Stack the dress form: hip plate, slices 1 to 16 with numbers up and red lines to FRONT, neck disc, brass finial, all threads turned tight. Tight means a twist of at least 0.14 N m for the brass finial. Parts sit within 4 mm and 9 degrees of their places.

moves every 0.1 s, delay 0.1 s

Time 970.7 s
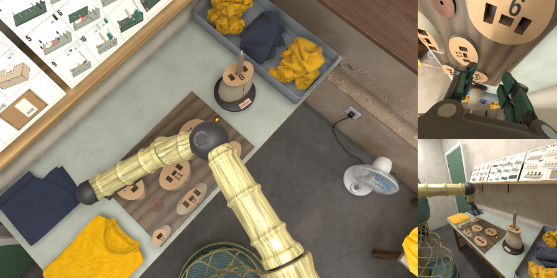C575 R410828299547575546430501571055e484728306

R486526490501500501500e479514484
R496521497
R500511500
hold
R500500499500499500500
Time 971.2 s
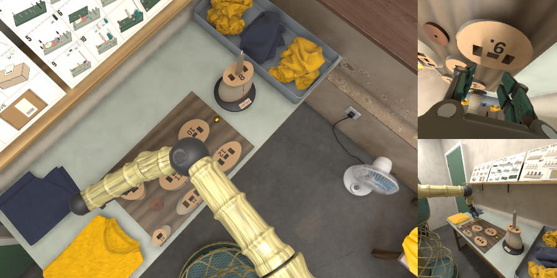C575 R402839293548574546431500572055e473734297

hold
R501501500
R501507501
R500514500
R499517499
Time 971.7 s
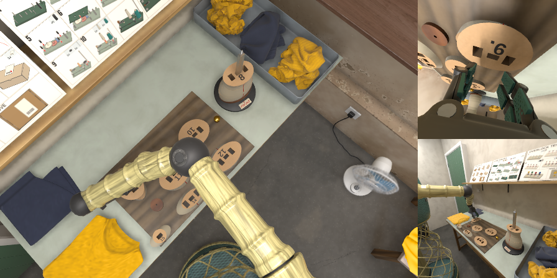C575 R402841293548574547430500572055e473735297

R499516499
R500514499
R501511499
R500506500
R499501499500499500500
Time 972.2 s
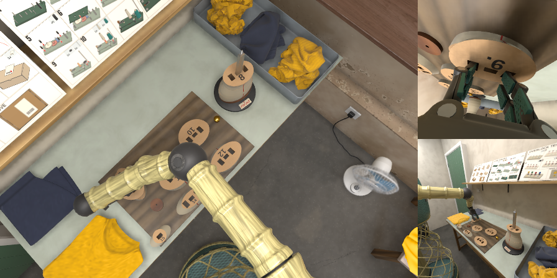C575 R402849292548574547430500572055e472740295

hold
hold
hold
hold
R500500501
hold
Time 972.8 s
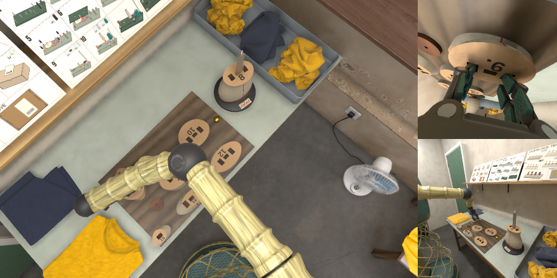C575 R402849292547574547430500571055e471740295

R501500501
hold
R500500500
hold
R500500499500500500460
R500500500500500500460
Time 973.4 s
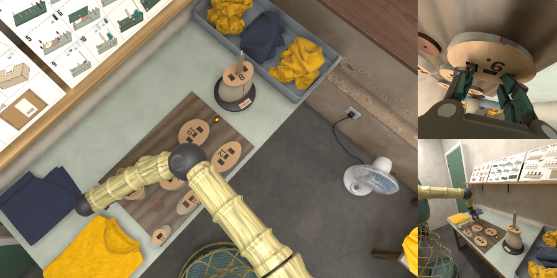C575 R402849292547574547430500571055e471740295

R500500500500500500460
R500500500500500500490
R500496499500500500490
R500490499500500500490
R500480500
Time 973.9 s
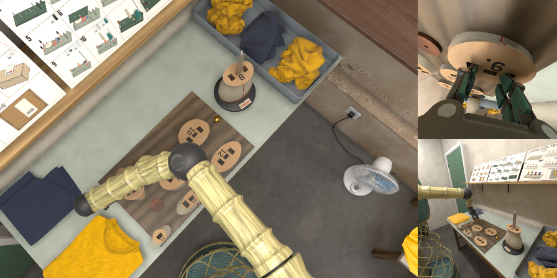C575 R402848292547574547430500571047e472740295

R500470501
R503461503
R507451508e515469515
R515448515500500500500
R525452524500498500500
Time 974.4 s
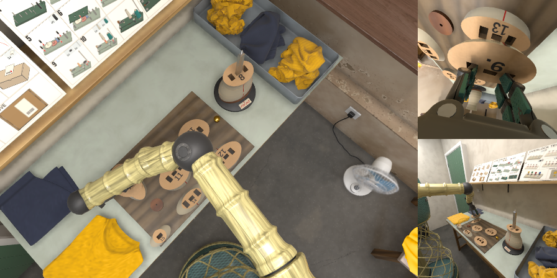C575 R404828295547575547429500571047e476727300

R532458532500495499500
R536464537500491499500
R537467539500486499500
R538467539500483499500e553464520
R537467538500482499500
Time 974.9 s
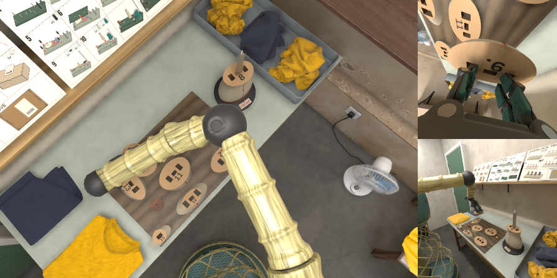C575 R422807313538574555417500556047e497706313

R537468538500481500500
R538468538500481500500
R538467538500482499500
R537467538500482499500e568472503
R537467538500482500500e573477500
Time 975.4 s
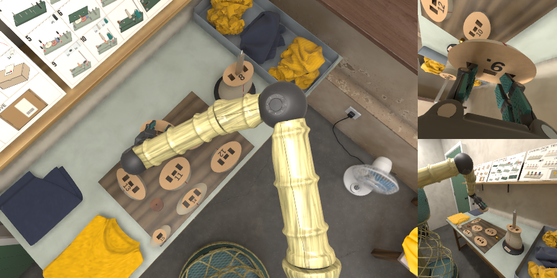C575 R441791333518574564404500527047e531686320

R538468538500482500500e575480496
R537468537500482500500
R537468537500482500500
R536467537500482500500
R538469538500483500500e569495482
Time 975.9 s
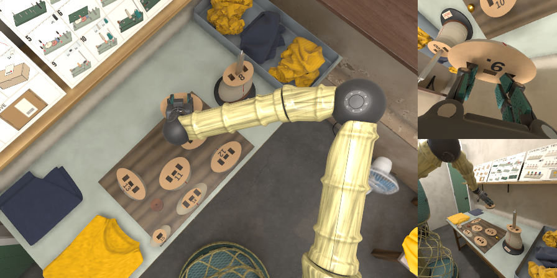C575 R463772356493575566401500489047e570675317

R539472539500483500500e567501480
R542476540500483500500e562504478
R543479540500483500500e556506478
R543483540500483500500e550508479
R543488540501483499500e542510481
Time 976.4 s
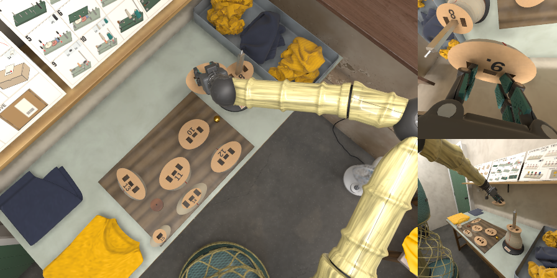C575 R485759378472575560410500457047e605675306

R544492540501486499500e533511484
R544496539500490500500e527512487
R540499536500493500500
R534500530
R524502521
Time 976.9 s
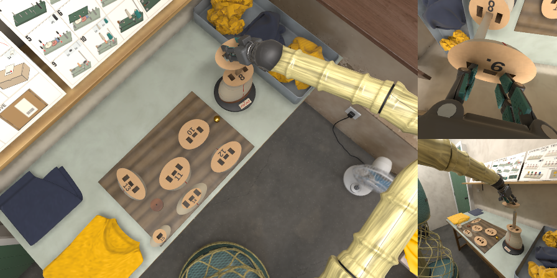C575 R508756399459575553420500440047e622681298

R515504513
R507504506
R502501502
R499499500
hold
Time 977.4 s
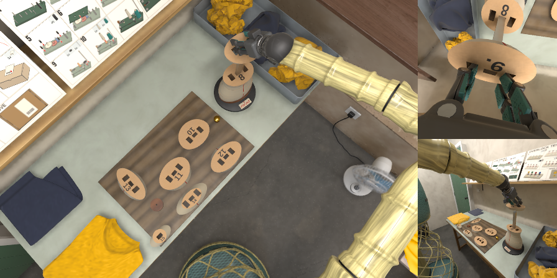C575 R514758405460574553420500440047e625683297

hold
hold
hold
R499499498500499500500
hold
hold
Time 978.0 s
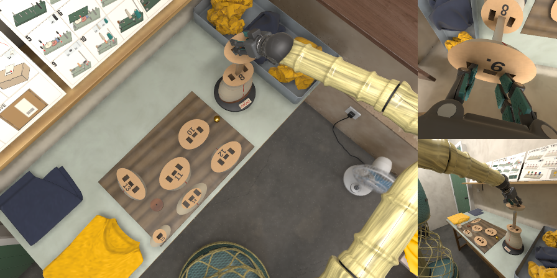C575 R513757405460574553420500439047e624683297

hold
R499505499
R499512500
R499516500
R499516500
R500513499
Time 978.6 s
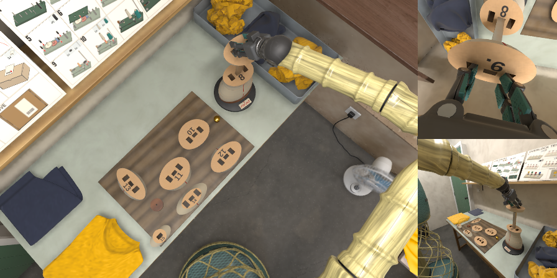C575 R513762405459574553421500439047e624684298

R500510499
R500512498
R499517499
R499525500
R499532500e495513507
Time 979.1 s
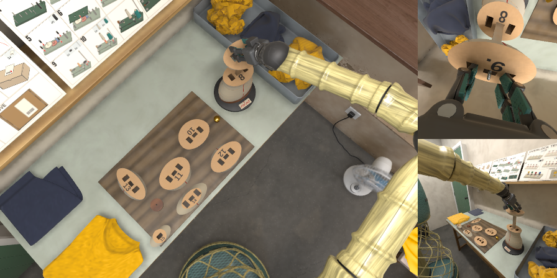C575 R513769405459574553421500439047e622686300

R499540499
R499546499
R499546499
R499541499e492519509
R500532499
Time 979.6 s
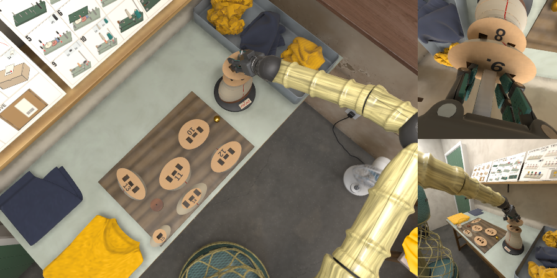C575 R513790405459575553421500439047e618694305

R500525499
R499516499
R499509499
R500503499
hold
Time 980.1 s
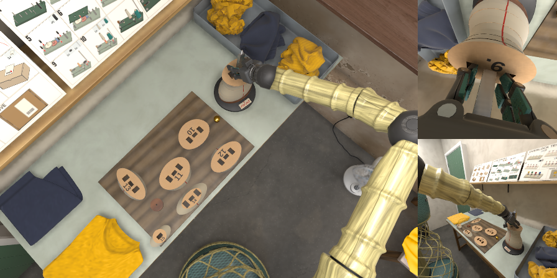C575 R513805404459574553421499439047e616700307

hold
R499501500500500499510
R499501500500500499508
hold
hold
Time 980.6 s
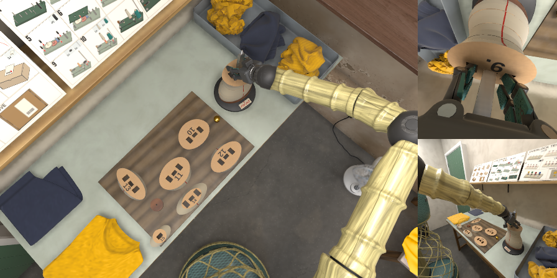C575 R513805405459574553421499439055e616700307

R500499498
R503494495
R506488492
R509482487
R511477481e525496483
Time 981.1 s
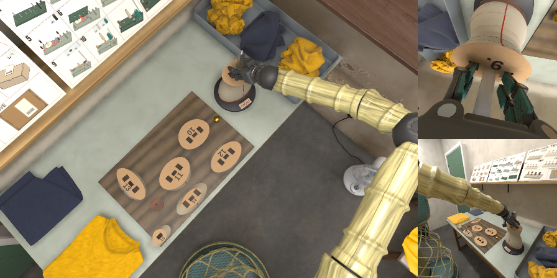C575 R514803403459574553421500439055e618699306

R514469474
R513468468499501499500
R499486468498508499500e517505488
R483507472498517499500e497512505
R478518479498523499500e480510517
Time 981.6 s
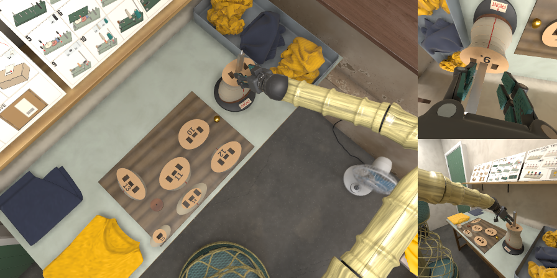C575 R519791387465576555416500446055e632698296

R479517483498527499500e471505522
R481516483498528499500e462503526
R481516484498529500500e458503527
R480516485498529500500e454504527
R480517485498529500500e451506526
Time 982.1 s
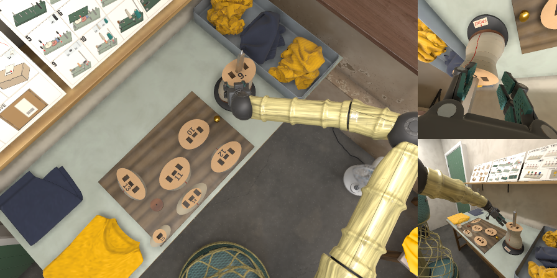C575 R509800378496579562400499495055e616701307

R480516485498529500500e449506524
R481516484499529500500e451508521
R482515484499529500500e453512518
R482515485499529500500
R483515486499529500500
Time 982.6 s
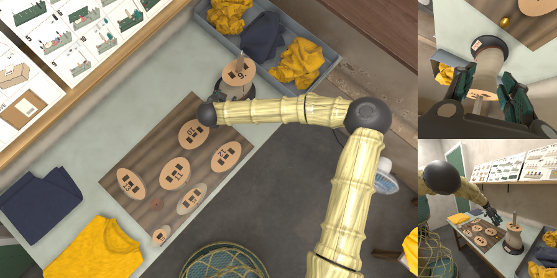C575 R499809370528580553412499548055e591706319

R483515486500529499500
R484514486500529499500
R484514486500529499500e462522507
R484513487501529499500
R485514487501528499500
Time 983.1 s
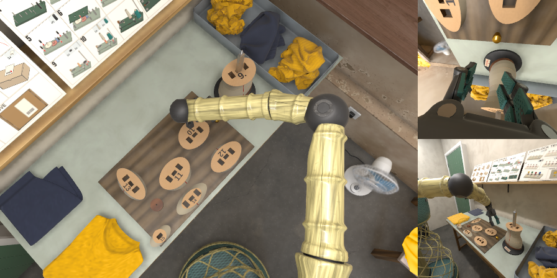C575 R491817363553579530451500587055e567714324

R485513487500528498500
R484513487500528498500e467514501
R484513487500528498500e465502500
R484512488500528498500e469504499
R484511488500529499500e473508499
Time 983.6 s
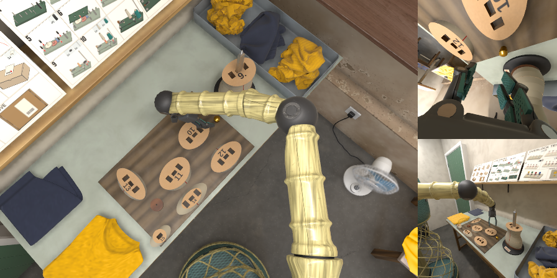C575 R482824356564577498503500600055e549722325

R484513487500529499500e477508498
R484514488500528499500
R484517488499528499500
R485522489499525499500
R487528490499520500500
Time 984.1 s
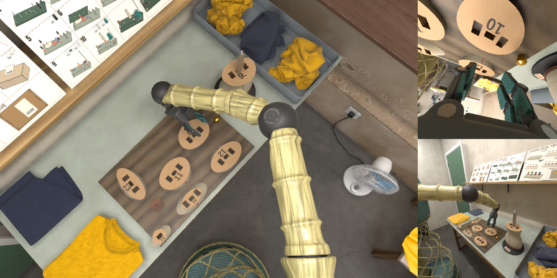C575 R474831350557575467550500587055e537730324

R491528493500513500500
R496523496
R498514498500501500500
R500505499
R501501500
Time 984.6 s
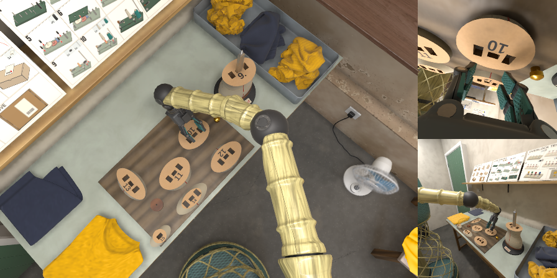C575 R470844347550574455567500574055e533740322

hold
R500500500
hold
R499501500
R499508499
R499514499
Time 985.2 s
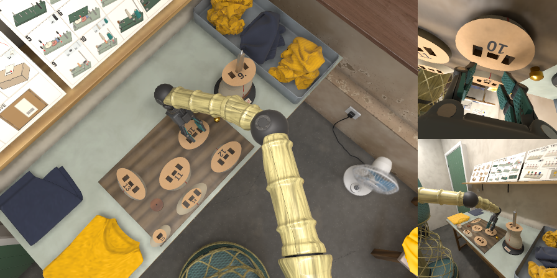C575 R470844347550574455567500574055e533741322

R499517499
R499516500
R499514499
R500510499
R500505500
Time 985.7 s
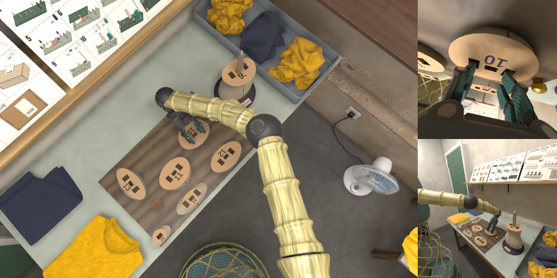C575 R470853346550574455567500574055e529746320

hold
hold
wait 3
R501500500
hold
hold
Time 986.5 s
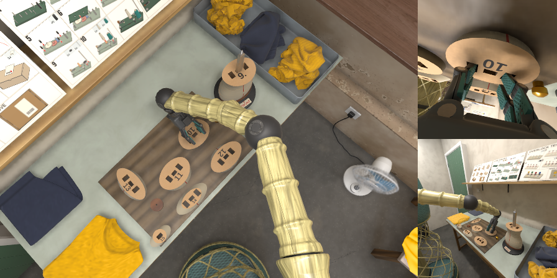C575 R470854346550574455567500574055e529747320

R499499500500500500460
R499499500500500500460
R500500500500500500460
R500500500500500500490
R500500500500500500490
R500496500500500500490
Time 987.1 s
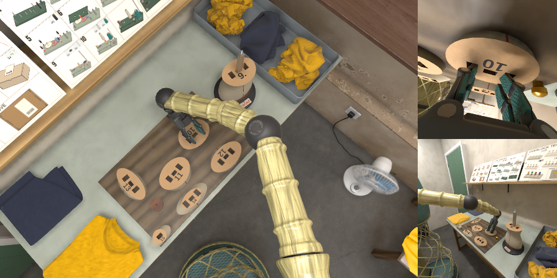C575 R470854347550574455567500574047e529747320

R500489500
R500478500
R500469499
R500459500500496500500
R501450502500489500500
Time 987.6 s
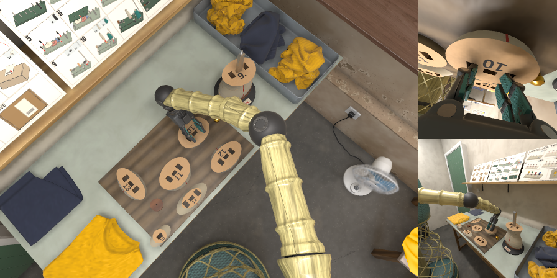C575 R470846347550574455567500574047e532741322

R502449503500482500500
R502456504500476500500e498457503
R504463506499474499500e494457501
R504466507500473499500
R505468508500473499500
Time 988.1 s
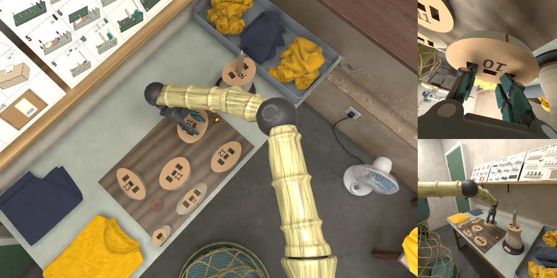C575 R472822349561575475537500593047e534719324

R506467509500474499500
R506468509500474499500
R506468510500473500500
R506468510500474500500
R507469510500474500500
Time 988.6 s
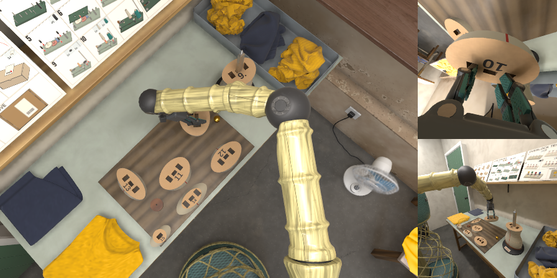C575 R475804354566575509486500599047e539701324

R508469510500474499500
R507469510500474499500
R507469510500474500500e530474494
R507469511500474500500e534476493
R508469511500474500500e535476491
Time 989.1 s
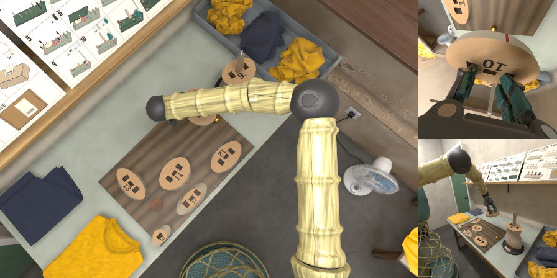C575 R479788360553574540440500580047e552685321

R508469511500474500500e538478490
R508470512500474500500
R510472513500474500500
R512474515500474500500
R513475517500474500500
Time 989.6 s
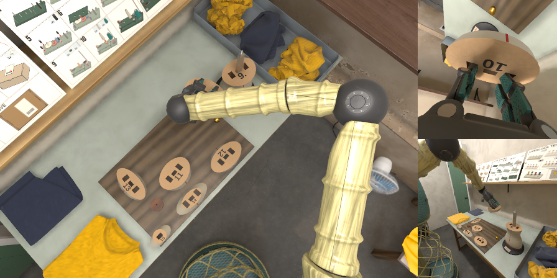C575 R484772367528575561409500541047e574673315

R514477519500474500500
R516479520501474500500e554504482
R517482522501474500500e554509482
R518486523500473500500e551511481
R519489524499473500500e545511481
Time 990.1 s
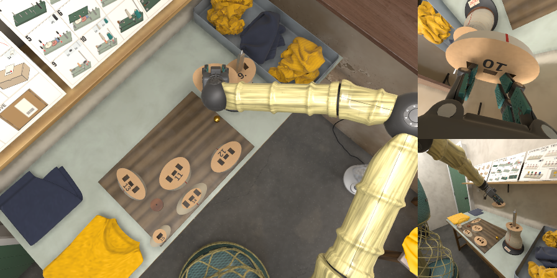C575 R491760377495574567400501492047e602672307

R521493524499474500500e541513482
R523494527500476500500
R526498531500478500500e523505487
R527499533500483501500e513498490
R526499532500491501500
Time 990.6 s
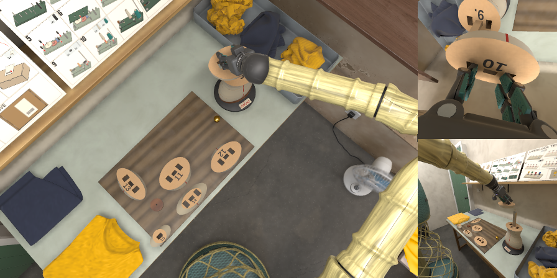C575 R503756392465575557415501447047e621677298

R523500527500496500500
R516504518
R508504510
R502503503
hold
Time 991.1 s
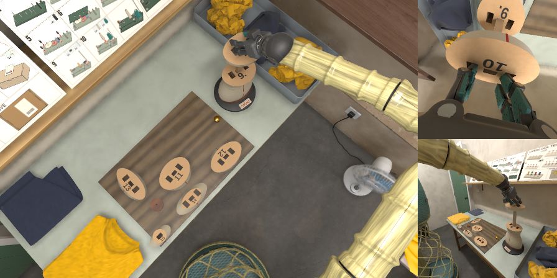C575 R513757405459574553421500439047e623679297

R498499499
hold
hold
R500506500
R500513499
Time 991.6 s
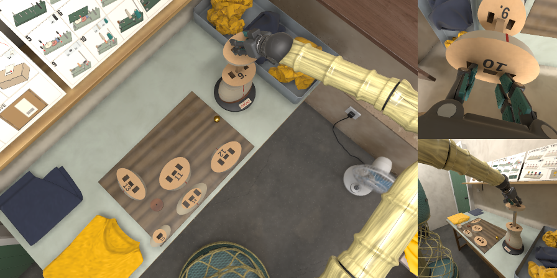C575 R513757405460574553420500440047e623679297

R499517499
R499516500
R499513500
R500511499
R500514499
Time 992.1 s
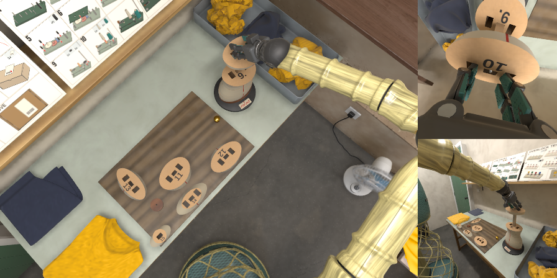C575 R513765405460574553420500440047e621681299

R499521499
R499532500
R499541500
R499545499
R499545499e492518510
